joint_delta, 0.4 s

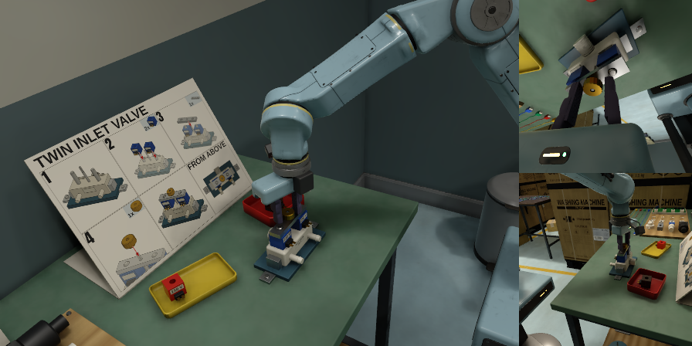R joints -13 31 24 93 -33 69 -138, 521 254 100, 0 0 -100, -36 -93 0, 34. Torso joints 446. Base. Camera 160 803 603, 53 -66 -53, -82 -57 -11

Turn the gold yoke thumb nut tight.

R546525572479447524205482 B500500500
